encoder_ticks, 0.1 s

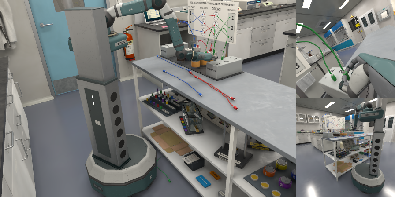R joints 56 72 93 -60 76, 480 -550 929, 90 -28 -35, -28 -96 3, 1, tips 18 35 106, 19 57 108, 6 45 63. Torso joints 762. Base. Camera -1040 -1136 1437, 71 55 -44, 58 -81 -8
2681,2864,3105,1370,2915,1,18,35,106,19,57,108,6,45,63,762,0,0,2048

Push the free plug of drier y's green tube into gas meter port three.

2682,2867,3102,1369,2914,1,21,49,98,22,42,98,6,45,63,762,0,0,2048
